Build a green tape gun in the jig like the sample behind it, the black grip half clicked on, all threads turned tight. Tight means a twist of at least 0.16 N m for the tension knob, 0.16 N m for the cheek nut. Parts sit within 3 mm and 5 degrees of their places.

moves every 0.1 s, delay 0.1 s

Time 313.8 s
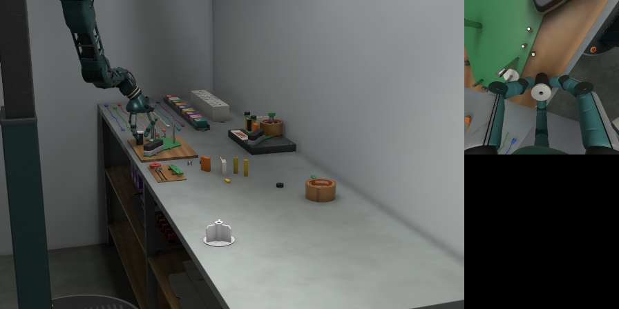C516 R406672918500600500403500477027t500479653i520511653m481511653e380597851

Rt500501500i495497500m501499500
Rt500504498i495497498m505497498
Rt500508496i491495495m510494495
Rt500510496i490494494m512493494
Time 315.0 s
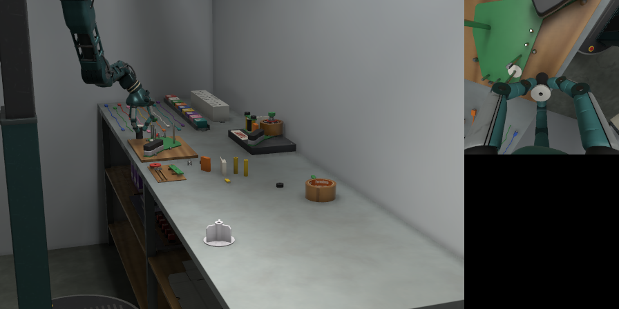C516 R406663918499600500403499478022t500481653i517510653m483510653e380598849

R501471501
R506475504
R512481508t500509496i489494494m512492493
R519489512t500510495i487493493m514492492
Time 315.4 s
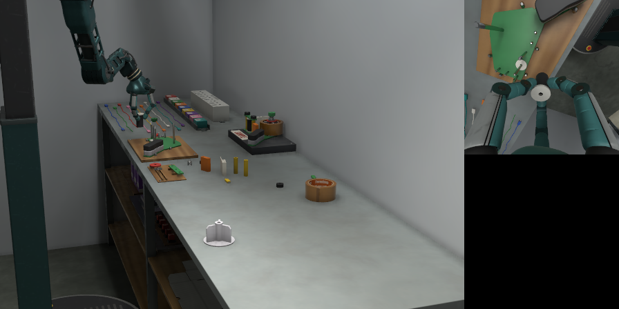C516 R409652919499600500403499477022t500481653i517510652m483510653e381597851

R523496515t500508496i490495495m511493494
R523499516t500508497
R520500514
R513501509500500500500i490494495m511493494
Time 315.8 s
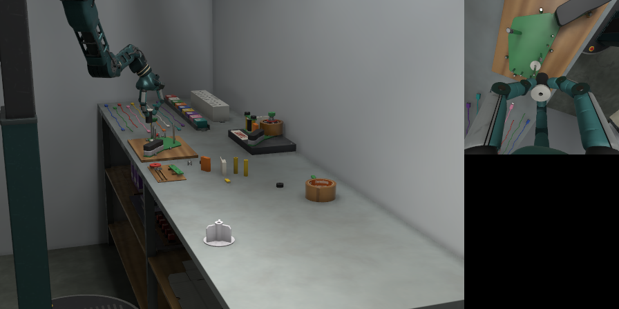C516 R418651926499600499403499477022t500481653i517510652m483510653e386592858

R507503504t500509496i489494495m512493494
R502503501
R501502500
hold
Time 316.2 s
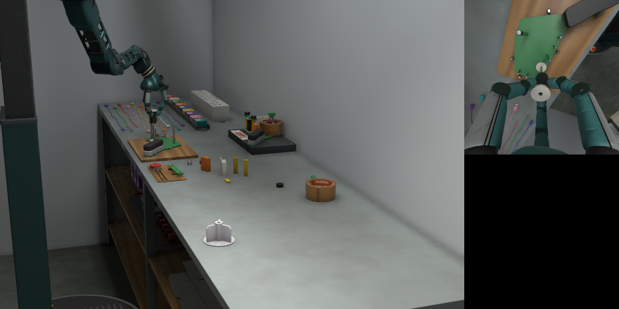C516 R419652927499600499403499477022t500481652i517510652m483510653e387591859

hold
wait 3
R500501500
R500502500501500499500
R500502500502500499500
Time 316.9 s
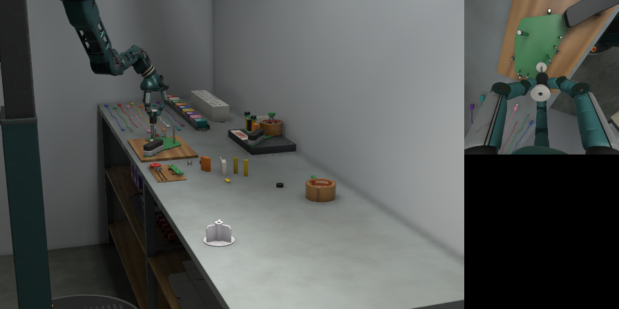C516 R419653927499600499403499477022t500481652i517510652m483510653e387591859

R499502500
R499503500501500500500
R499504500
R500505499
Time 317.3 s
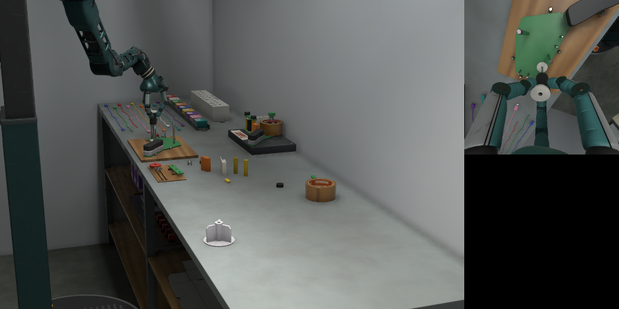C516 R419654927500600502403500477022t500481652i517510652m483510653e386592858

R500506500
R500509500
R500513500
R500518499
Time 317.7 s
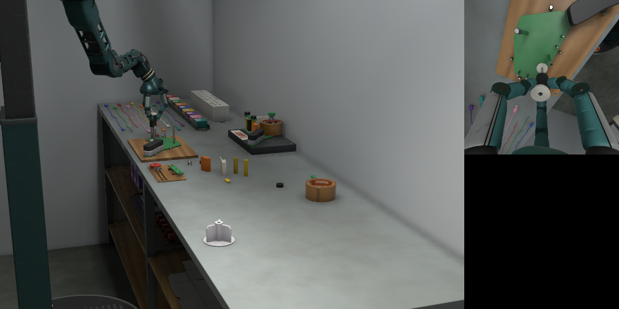C516 R419657927500600501403500477022t500481652i517510652m483510653e386592859

R500520499
R500516500
R500511500t500510496i488494494m513492493
R500506500i488494494m513492493
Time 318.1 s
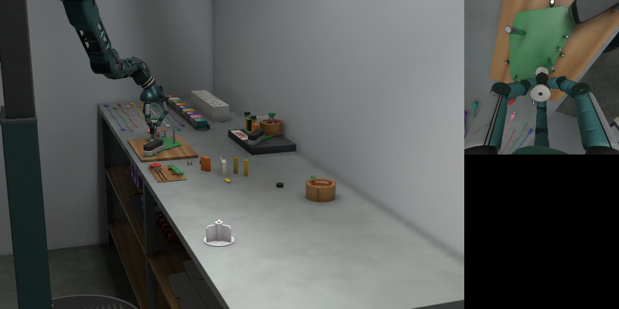C516 R419664927500600501403500477022t500481652i517510652m483510653e387591860

R500504500i488494494m513492493
R500503500i488494494m513492493
R500503500
R500503500
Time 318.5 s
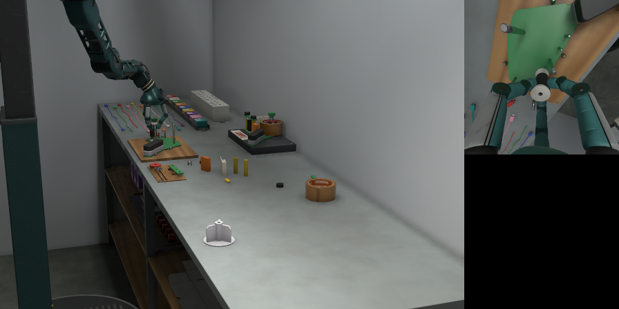C516 R419666927500600501403500477022t500481653i517510652m483510653e387590861

R500503500
hold
hold
hold
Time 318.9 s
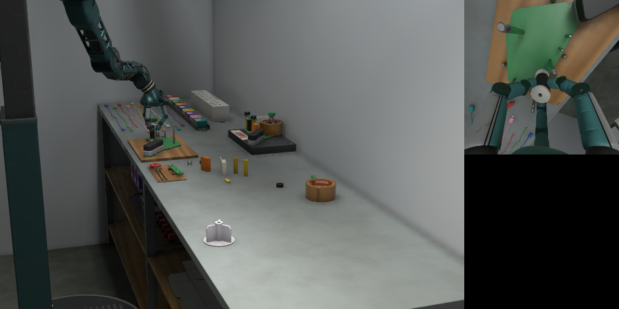C516 R419667927500600502403500477022t500481653i517510652m483510653e387590861

R500494500
R500488500
R500483500
R500480499
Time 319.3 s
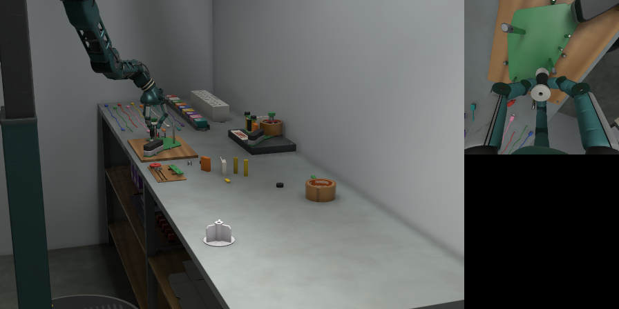C516 R419664927500600501403500477022t500481653i517510652m483510653e386591859

R500478500
R500480500
R500484500
R500488499
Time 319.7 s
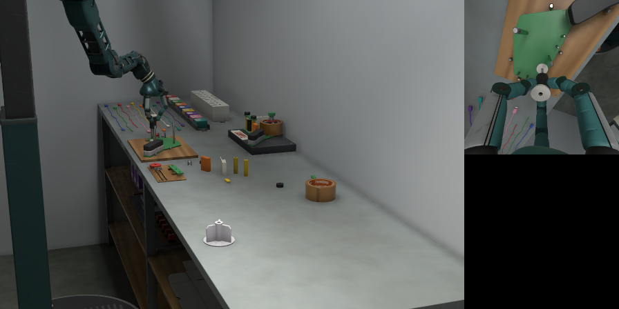C516 R419656927500600502403500477022t500481653i517510652m483510653e386592858

R500492500
R501495500
R501497501
R500498500
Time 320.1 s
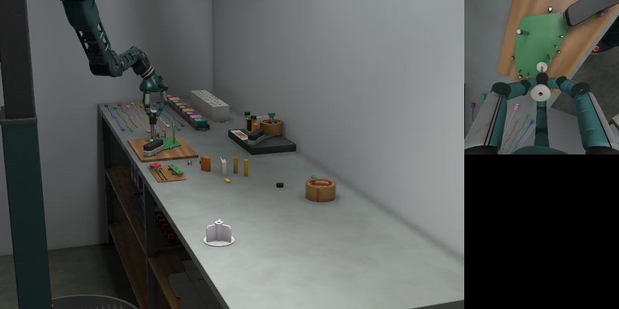C516 R419653927500600501403500477022t500481653i517510652m483510653e386592858

R498499497
R496500494
R495500492i488494494m513491493
R495500492i488494494m513491493
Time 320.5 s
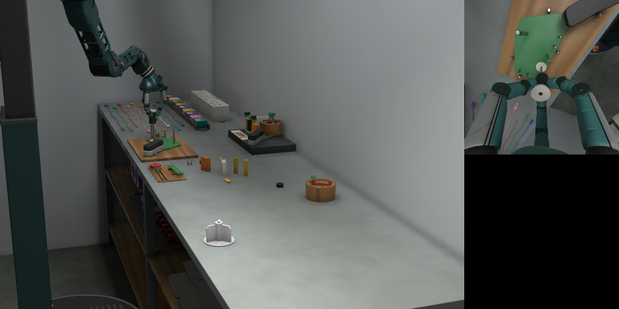C516 R418652925500600502403500477022t500481653i517510652m483510653e385594856

R495500492i488494494m513491493
R496500493i488494494m513491493
R497500495i488495494m513491493
R498500497i488495494m513491493
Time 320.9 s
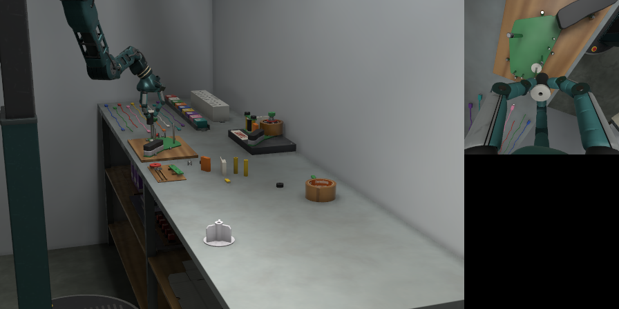C516 R417653922500600502403500477022t500481653i517510652m483510653e384596853

Ri488495495m513491493
R499501499i488495495m513491493
R499506499i488495495m513491493
R499512499i488494494m512491493
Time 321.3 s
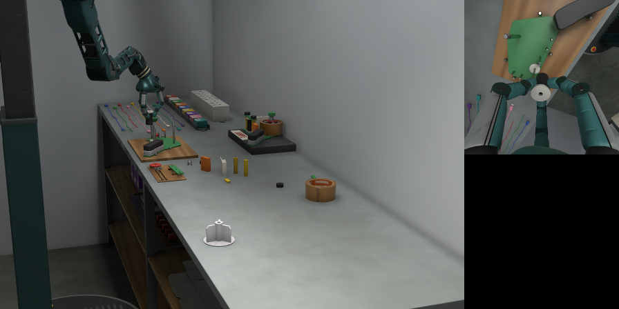C516 R416653922500600502403500477022t500481653i517510652m483510653e384596852

R500517500i488494494m513491493
R500520500i487494494m513491493
R500521500i487494494m513491493
R500521500i487494494m513491493
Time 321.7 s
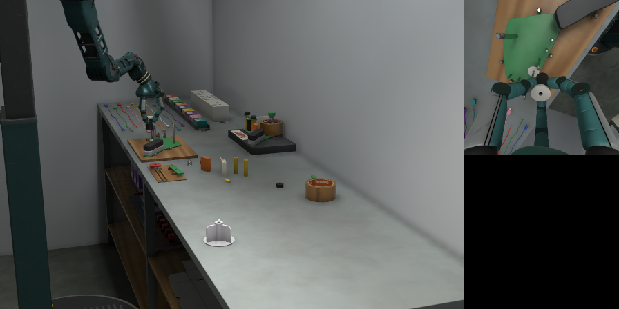C516 R416660922500600501403500477022t500481653i517510652m483510652e384596853

R500517500i487494494m513491493
R500513500i487494494m513491493
R500508500i487494494m513491492
R500505500i487494494m513491492
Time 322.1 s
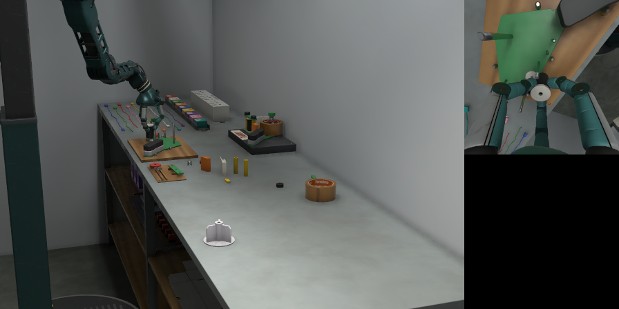C516 R416667922500600501403500477022t500481653i517510652m483510652e384595854

Ri487494494m513491493
R501501500i487494494m513491493
Rt499511495i487494494m513491493
R500500500i487494494m513490493
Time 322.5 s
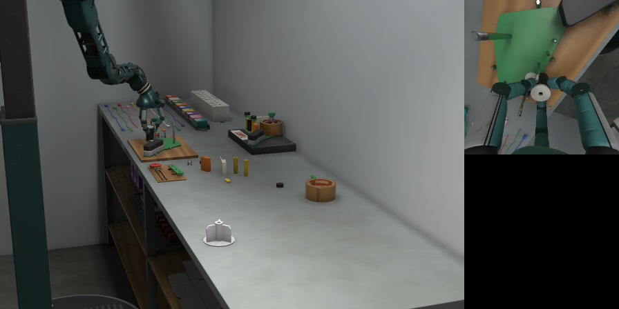C516 R416668922500600502403500477022t500481653i517510652m484510652e384595854

Ri486494494m514490493
Ri486494493m514490492
Ri486494493m514490492
Ri486494493m514490492
R500500500i486494493m514490492
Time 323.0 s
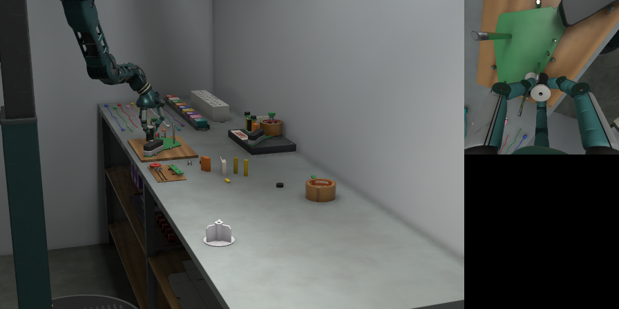C516 R416668922500600502403500477022t500482652i517510652m483510652e384595854

R500500501i486494493m514490492
R499500502i486494493m514490492
R499500502i486494494m514490492
R500500502i486494494m514490492
Ri486494494m514490492
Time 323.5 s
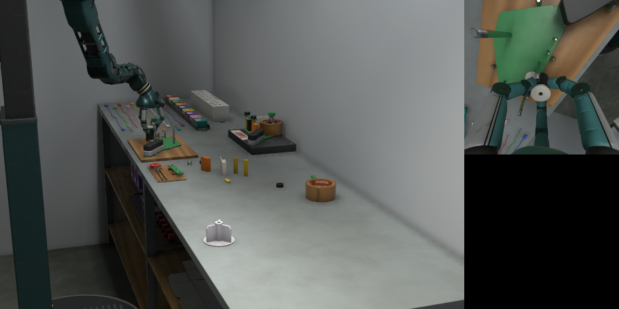C516 R416668922500600501403500477022t500482652i517510652m483510652e384594855

R501500501i486494493m514490492
R501500501i486494493m514490492
Rt499511495i486494493m514490492
R501500501t499511495i486494493m514490492
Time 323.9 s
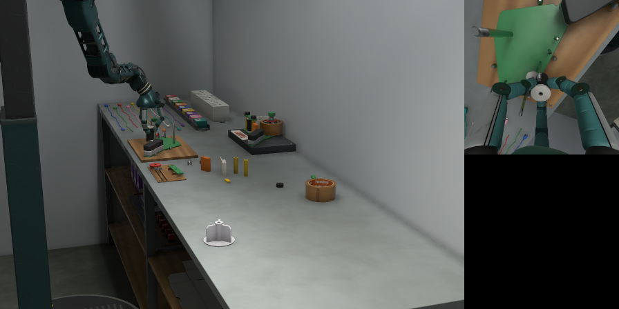C516 R416668923500600501403500477021t500482652i517510652m483510652e385594856

Rt499511495i486494493m514490492
Rt499511495i486494493m514490492
Rt499511495i486494493m514490492
Rt499511495i486494493m514490492
Rt499511495i486494493m514490492
Rt499511495i486494493m514490492
R501500501t499511495i486494494m514490492
Rt499511495i486494494m514490492
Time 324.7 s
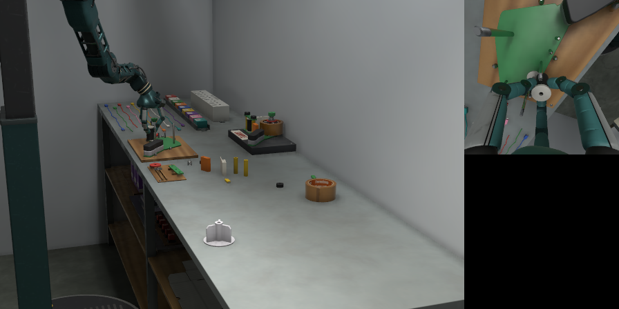C516 R416669923500600501403500477021t500482652i517510652m483510652e385594856

Rt499511495i486494493m514490492
R500500500t499511495i486494493m514490492
Rt499511495i486494493m514490492
Rt499511495i486494493m514490492
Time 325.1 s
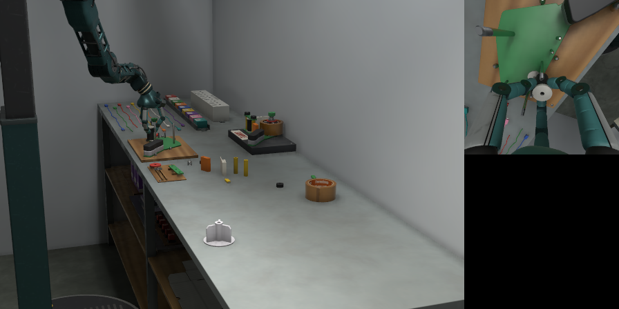C516 R416669923500600502403500477021t500482652i517510652m483510652e385593857

Rt499511495i486494493m514490492
Rt499511495i486494493m514490492
Rt499511495i486494493m514490492
R499499499t499511495i486494493m514490492
R499498498t499511495i486494493m514490492
R499498498t499511495i486494494m514490492
R499498499t499511495i486494494m514490492
Rt499511495i486494493m514490492
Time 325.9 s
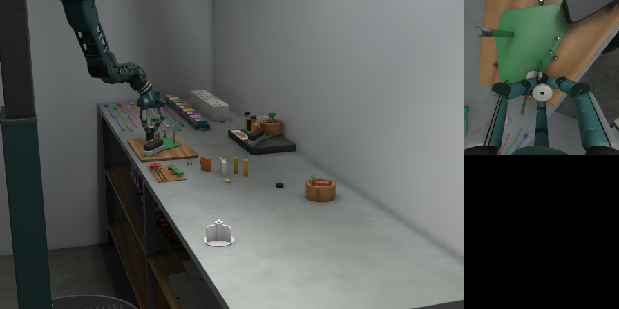C516 R416668923500600502403500477022t500482652i517510653m483510652e385594856

R500496500t499511495i486494493m514490492
R500491499t499511495i486494493m514490492
R500485499t499511495i486494493m514490492
R500481500t499511495i486494493m514490492
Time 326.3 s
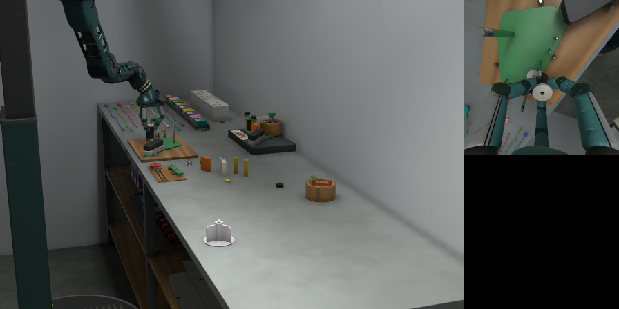C516 R416665923500600502403500477021t500482652i517510652m483510652e384595854

R500479500t499511495i486494493m514490492
R500479500t499511495i486495493m514490492
R500481500t499511495i486495493m514490492
R500485500t499511495i486495494m514490492
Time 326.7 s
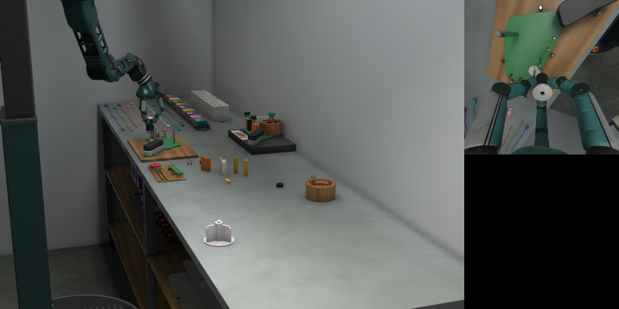C516 R416657923500600502403500477021t500482652i517510652m483510652e384595853

R500490500t499511495i486495494m514490492
R500494500t499511495i486495494m514490492
R500496500t499511495i486495494m514490492
R500498500t499511495i486495494m514490492
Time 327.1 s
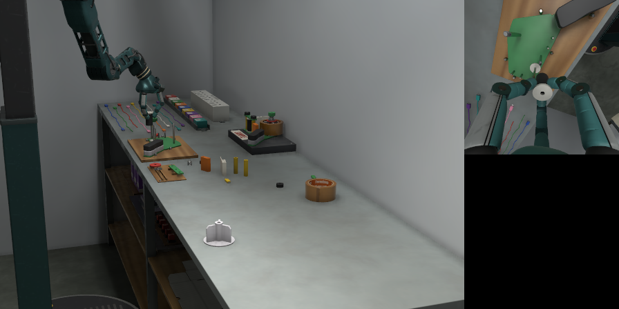C516 R416653923500600502403500477022t500482652i517510652m483510652e384595853

R501499501t499511495i486495494m514490492
R503499503t499511495i486495494m514490492
R504499505t499511495i486495493m514490492
R504500505t499511495i486495493m514490492
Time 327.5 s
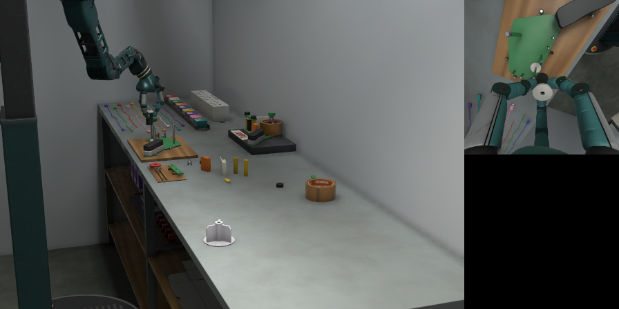C516 R417652924500600502403500477022t500482652i517510653m483510652e385595855

R504500505t499511495i486495494m514490492
R505500505t499511495i486495494m514490492
R504500505t499511495i486495494m514490492
R503500503t499511495i486495494m514490492
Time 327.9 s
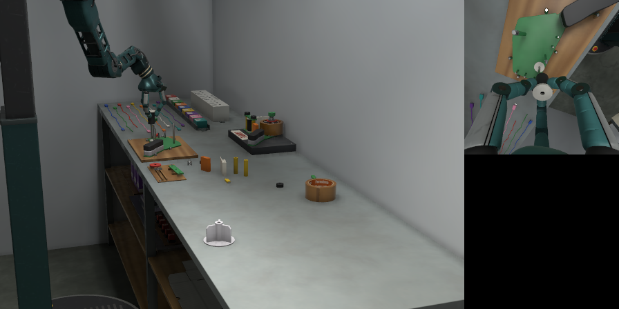C516 R418653926500600501403500477022t500482652i517510652m483510652e386593857

R502500502t499511495i486495494m514490492
R502500501t499511495i486495494m514490492
Rt499511495i486495494m514490492
R500499500t499511495i486495494m514490492
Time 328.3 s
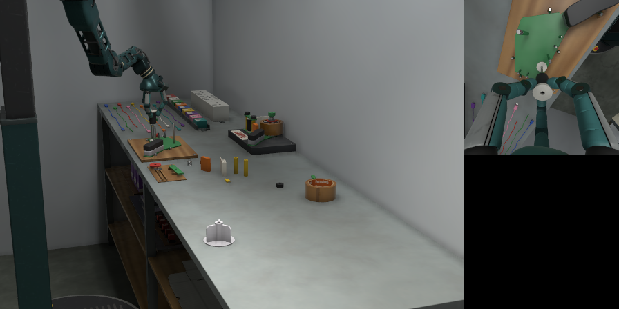C516 R419653927500600501403500477022t500482652i517510653m483510652e386592858

Rt499511495i486495494m514489492
Rt499511495i486495494m514489492
R500500500t499511495i486495493m514490492
Rt499511495i486495493m514490492
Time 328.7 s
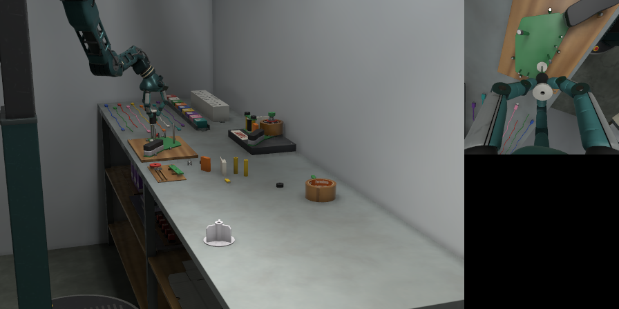C516 R419653927500600501403500477022t500482652i517510652m483510652e386592858

R500501501499500500500t499511495i486495494m514490492
R500502501t499511495i486495494m514490492
R500503501499500499500t499511495i486495494m514490492
R500504500499500499500t499511495i486495494m514490492
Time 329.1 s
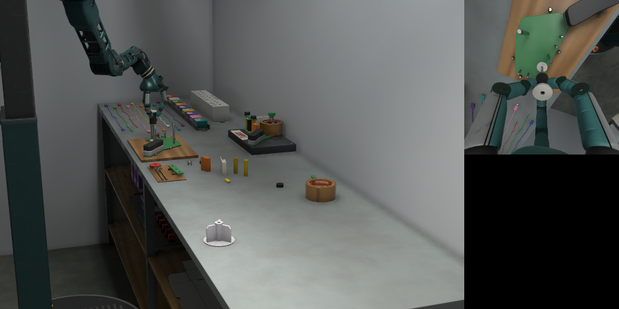C516 R419653927500600500403500477022t500482652i517510652m483510652e386592859

R499504500t499511495i486495494m514490492
R500505500t499511495i486495494m514490492
R500506500t499511495i486495494m514490492
R500510500t499511495i486495494m514490492
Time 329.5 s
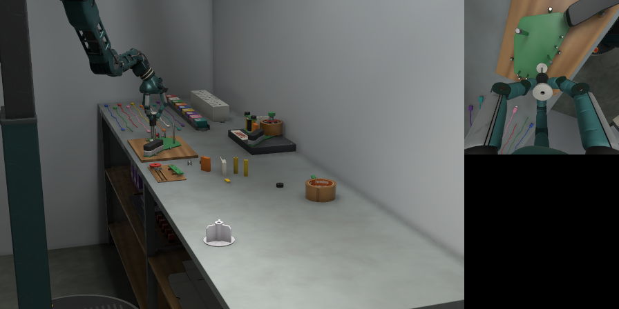C516 R419656927501600500403501477022t500482652i517510652m483510652e386591859

R500516500t499511495i486495494m514490492
R500520500t499511495i486495494m514490492
R500520500t499511495i486495494m514489492
R500516500t499511495i486495494m514490492
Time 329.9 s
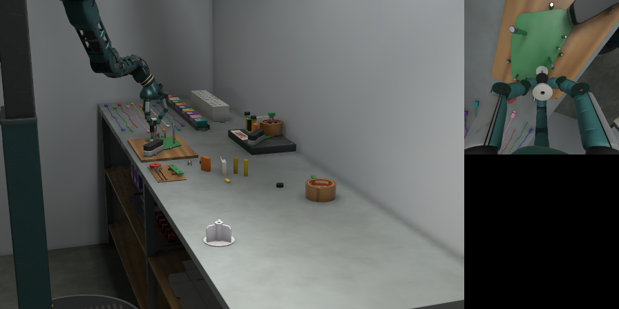C516 R419663927501600500403501477022t500482652i517510653m483510652e386590861

R500510500t499511495i486495494m514490492
R500505500t499511495i486495494m514490492
R500504500t499511495i486495494m514490492
R500504500t499511495i486495494m514490492
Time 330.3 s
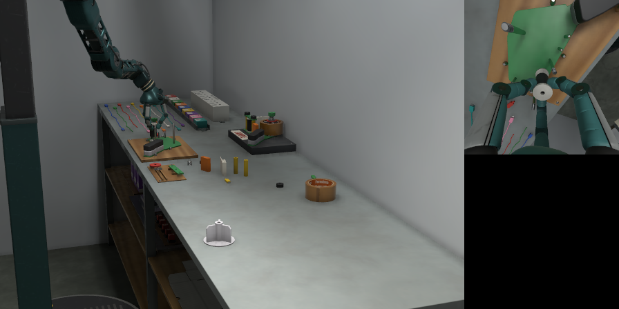C516 R419667927501600500403501477022t500482652i517510653m483510652e387589862

R500504500t499511495i486495494m514490492
R500503500t499511495i486495494m514490492
Rt499511495i486495494m514490492
Rt499511495i486495494m514489492
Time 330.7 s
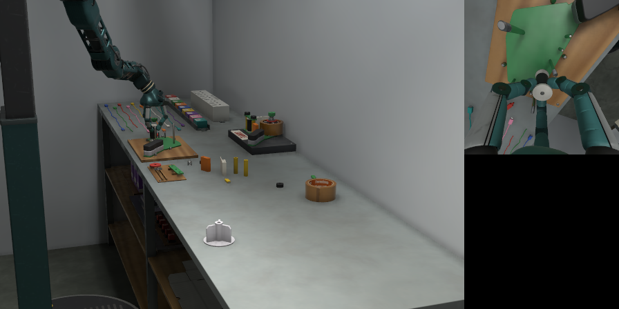C516 R419668927501600500403501477022t500482652i517510653m483510652e387589863

Rt499511495i486495494m514489492
Rt499511495i486495493m514489492
R500502500t499511495i486495493m514490492
R500504500t499511495i486495493m514490492
R500505500t499511495i486495494m514490492
R500505500t499511495i486495494m514490492
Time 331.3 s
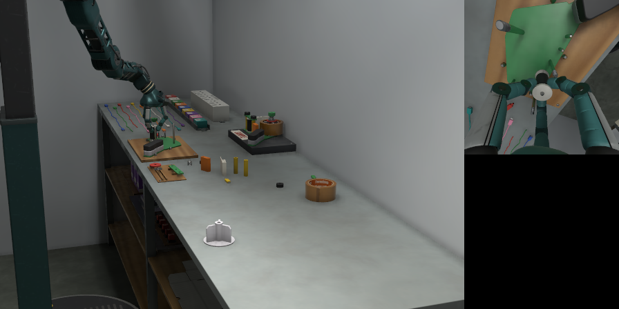C516 R419669927501600500403501477021t500482652i517510652m483510652e387588863

R500504500t499511495i486495494m514490492
Rt499511495i486495494m514490492
Rt499511495i486495494m514490492
Rt499511495i486495494m514490492
